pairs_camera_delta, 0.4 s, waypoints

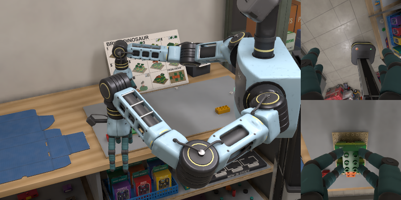R -118 -28 1832, 6 86 50, 95 -20 23, 24, tips 19 -20 129, 19 20 131, -19 20 131, -19 -20 131. L -85 156 1184, 4 87 49, 6 -49 87, 112, tips 19 66 131, 19 -66 131, -19 -66 131, -19 66 131. Base. Camera 1012, -4 -87 -49

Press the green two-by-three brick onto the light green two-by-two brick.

R: position x=+1 y=+8 z=+5 grip=-15 thumb thumb_x=+0 thumb_y=+28 thumb_z=-14 index index_x=+0 index_y=-43 index_z=-29 middle middle_x=+0 middle_y=-44 middle_z=-30 ring ring_x=+0 ring_y=+44 ring_z=-30 | L: position x=+0 y=+0 z=+0 | base forward=+0 left=+0 turn_left=+0.0
